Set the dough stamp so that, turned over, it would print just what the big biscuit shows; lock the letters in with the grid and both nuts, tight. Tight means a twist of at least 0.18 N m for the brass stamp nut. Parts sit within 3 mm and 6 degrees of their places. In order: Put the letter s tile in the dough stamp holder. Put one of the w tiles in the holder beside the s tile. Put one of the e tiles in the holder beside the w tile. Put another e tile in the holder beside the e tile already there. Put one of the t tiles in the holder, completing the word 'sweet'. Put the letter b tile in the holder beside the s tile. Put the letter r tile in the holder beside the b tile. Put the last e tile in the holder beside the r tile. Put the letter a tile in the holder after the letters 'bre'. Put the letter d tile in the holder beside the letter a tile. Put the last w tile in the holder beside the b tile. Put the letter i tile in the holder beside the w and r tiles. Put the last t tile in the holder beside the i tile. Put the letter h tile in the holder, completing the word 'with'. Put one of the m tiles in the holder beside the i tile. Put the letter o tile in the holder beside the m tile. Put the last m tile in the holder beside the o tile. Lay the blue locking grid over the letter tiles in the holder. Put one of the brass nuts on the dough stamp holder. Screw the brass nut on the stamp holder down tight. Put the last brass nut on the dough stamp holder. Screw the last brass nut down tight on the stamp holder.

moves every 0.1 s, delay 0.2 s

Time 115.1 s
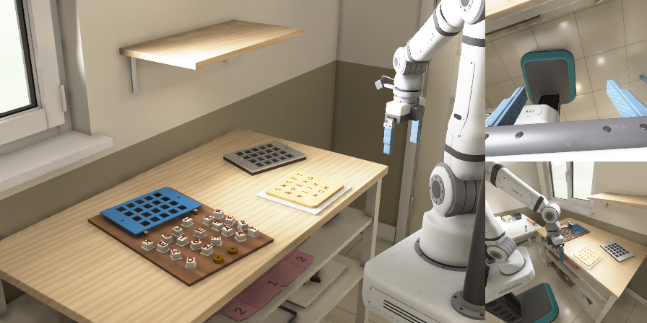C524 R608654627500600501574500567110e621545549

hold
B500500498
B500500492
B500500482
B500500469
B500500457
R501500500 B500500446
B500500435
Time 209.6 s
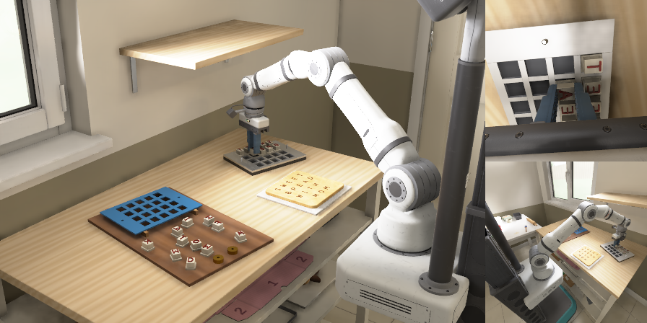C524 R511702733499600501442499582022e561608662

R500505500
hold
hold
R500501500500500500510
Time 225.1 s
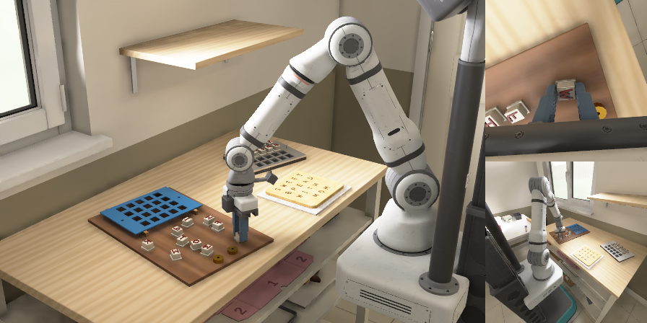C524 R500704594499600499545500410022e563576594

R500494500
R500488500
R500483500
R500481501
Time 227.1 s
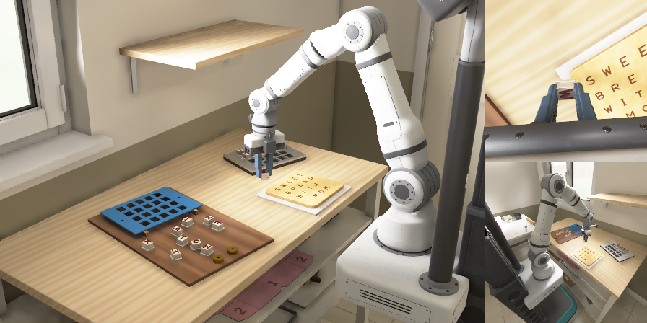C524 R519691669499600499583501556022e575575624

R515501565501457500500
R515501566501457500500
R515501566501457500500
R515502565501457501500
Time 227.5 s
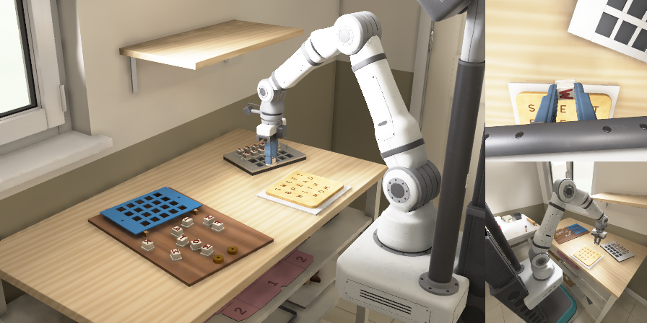C524 R526691695500600499537501593022e574582638

R515504565501457501500
R514507563501459500500
R513509555501464500500
R510510544501471500500
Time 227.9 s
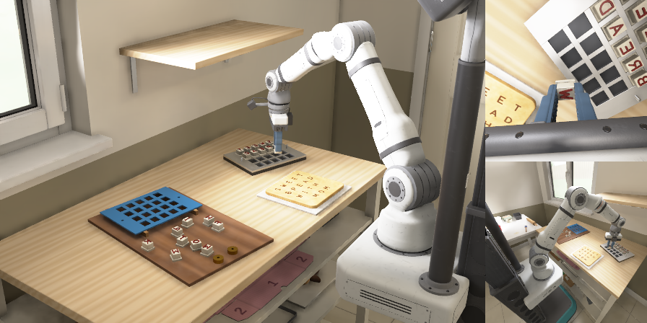C524 R533692722499600500477500597022e574592653

R506508529501480501500
R503505516501489500500
R501502506501495500500
hold
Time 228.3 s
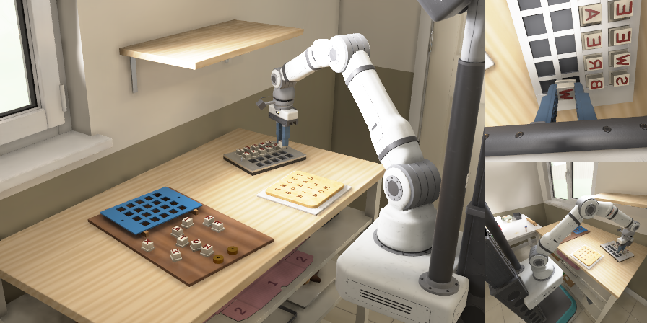C524 R536696738499600500444499583022e575600662

R500500500
hold
hold
hold
R500507500
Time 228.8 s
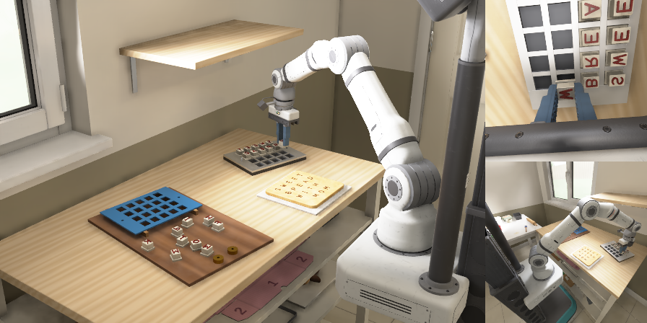C524 R537696739499600501442499582022e575600662

R500514500
R500516500
R500512500
R500508500
R500507500
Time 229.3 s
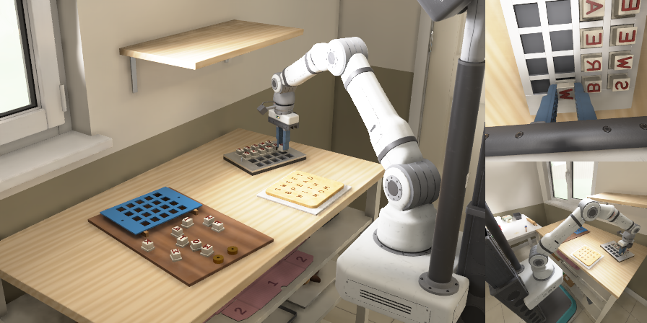C524 R537701739499600501442499582022e574602664

R500505500
hold
hold
R500500500500500500510
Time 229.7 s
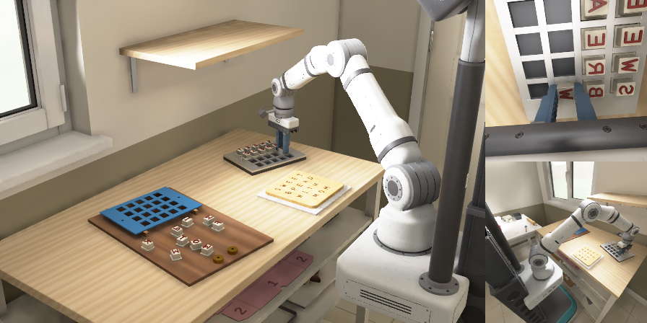C524 R537703739499600501442499582022e574603664

R500500500500500500507
hold
hold
hold
hold
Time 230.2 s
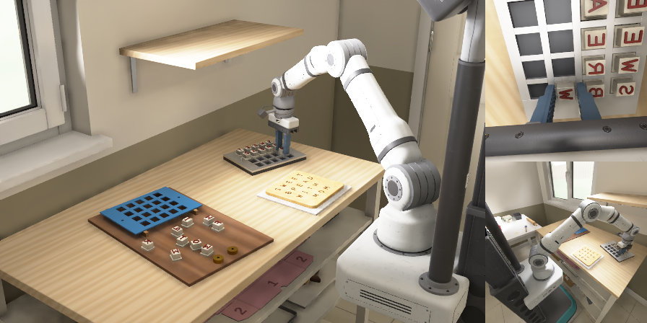C524 R537703739499600501442499582029e574603664

R500495500
R500485500
R498481495500502500500
R493484486500504500500
R486489475500507500500
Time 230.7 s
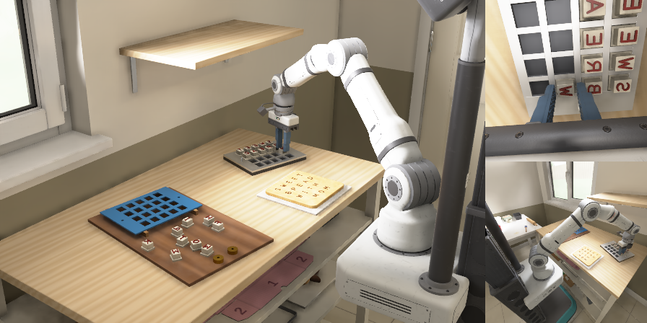C524 R536699739499600501443499582029e574601663

R479490464500510500500
R474490454500513500500
R471492447500515500500
R469495444500517500500
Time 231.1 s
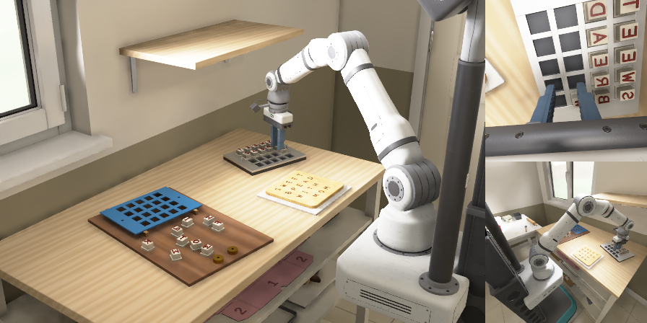C524 R528695725499600501454499589029e572594654

R469497444500517500500
R468498444499516500500
R469499444499516500500
R469500444500517501500
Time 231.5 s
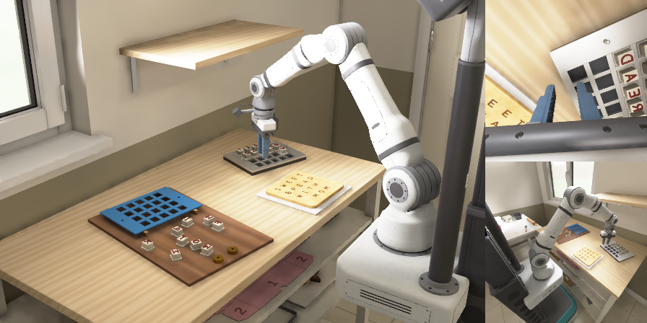C524 R515693702500600501476499597029e567587641

R468500444500517501500
R468499444499516500500
R468499445499516500500
R469500444499517500500
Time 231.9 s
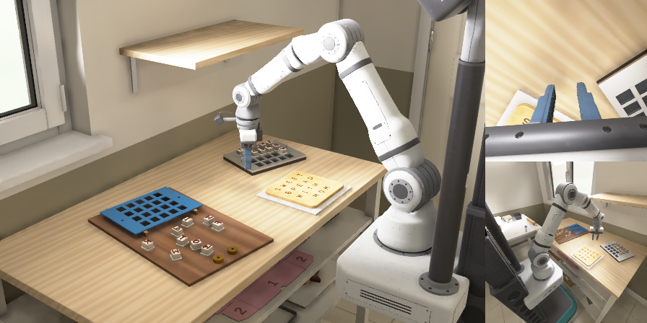C524 R502693679499600501499499600029e563583630

R469500444500517501500
R469500444500516501500
R469500444499516500500
R468500444499517500500
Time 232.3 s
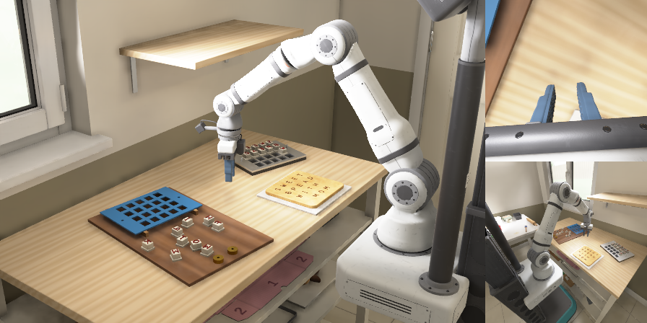C524 R489693657499600501523499597029e558583620

R468501444499517500500
R468503444500516501500
R469505444500516501500
R471507449499515501500
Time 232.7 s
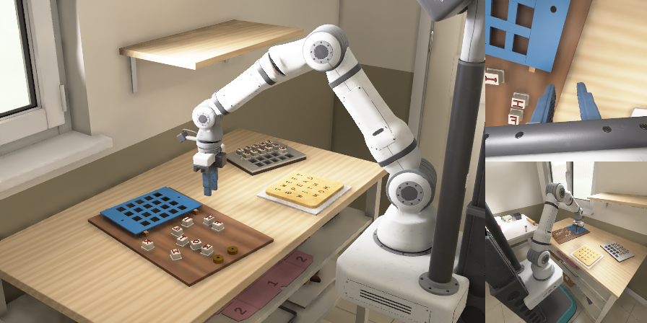C524 R476694634499600501545500590029e551585611

R476509457499513500500
R483509469499510500500
R489507481499506501500
R495503491
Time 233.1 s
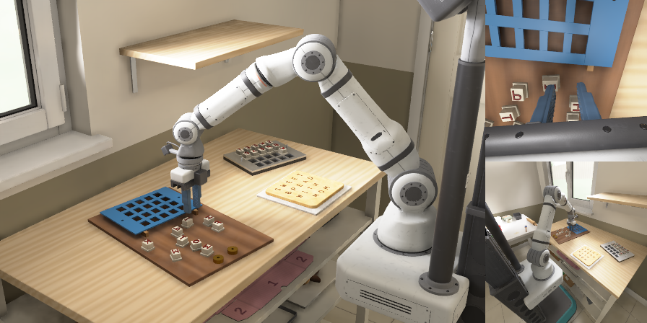C524 R466697616500600500560500580029e544589604

R498501497500501500500
hold
R500500500500500500500
hold
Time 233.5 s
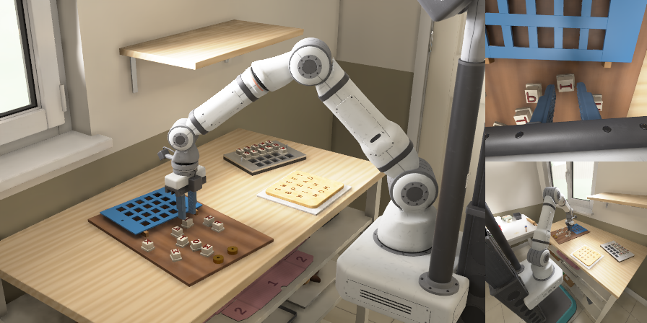C524 R464698613499600500562500578029e542590603

R500503500
R500510500
R500515500501500500500
R500513500
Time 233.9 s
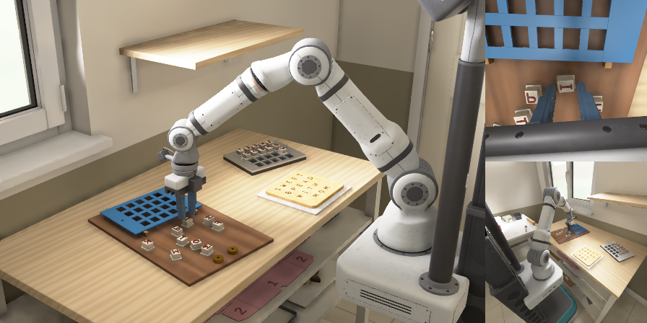C524 R464700613499600500562501578029e542590603

R500508500
R500503500
hold
hold
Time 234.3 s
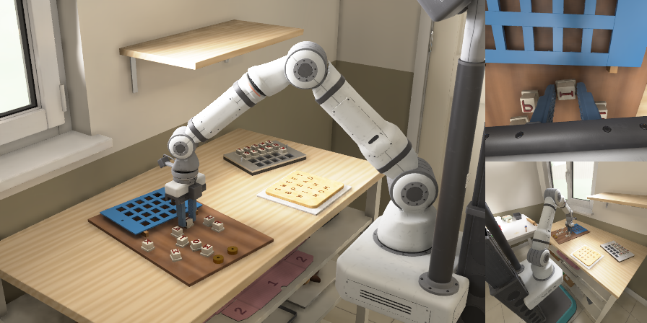C524 R464704613499600501562500578029e540592603

R500499500500500500471
hold
hold
R500500500
hold
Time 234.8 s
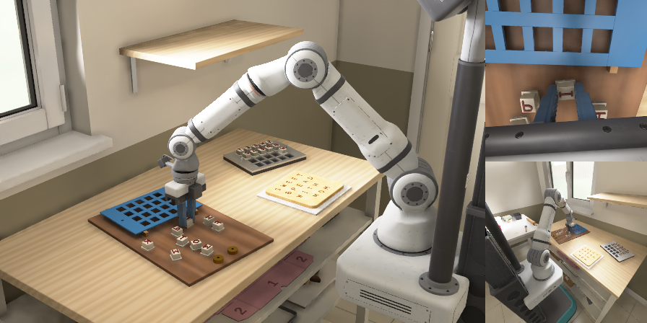C524 R464703613499600501562500578022e540592603

hold
R500497500
R500491500
R500485500
R500481500
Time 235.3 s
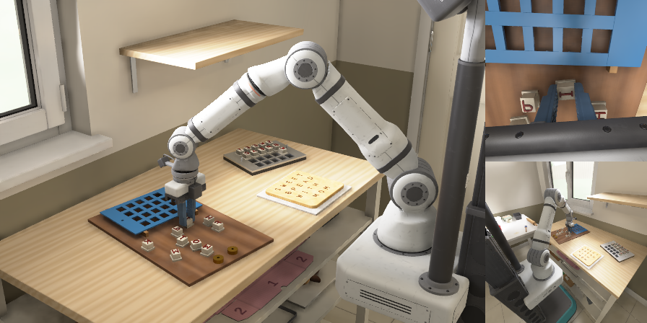C524 R464702613499600501562500578022e541591603

R503482505500498500500
R508485514500496500500
R515489527500492500500
R521490539500488500500
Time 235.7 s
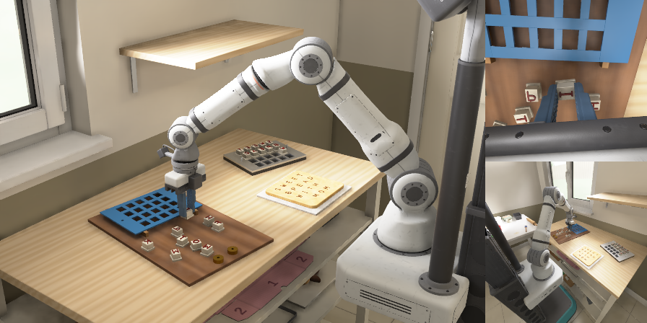C524 R466695616499600501560500580022e545588603

R526491548500485500500
R530493555500484500500
R531496558500483499500
R532498560500482499500
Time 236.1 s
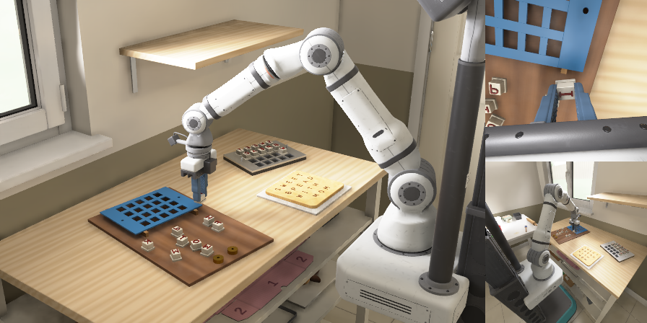C524 R476692634498600500544501590022e552584611

R532499559501482500500
R532500559501482500500
R532500559501481500500
R531500560500481499500
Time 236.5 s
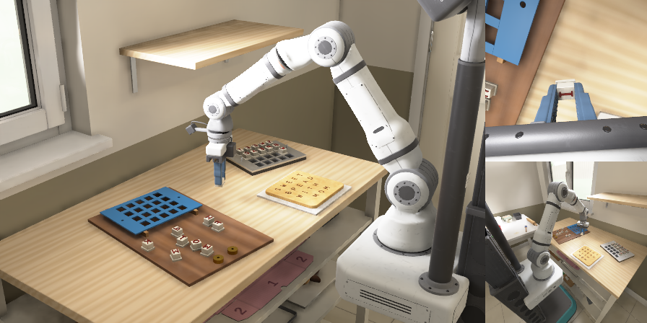C524 R489691658498600500520500598022e558582621

R531500560500482499500
R532500559500482500500
R532500559501482500500
R532499559501482500500
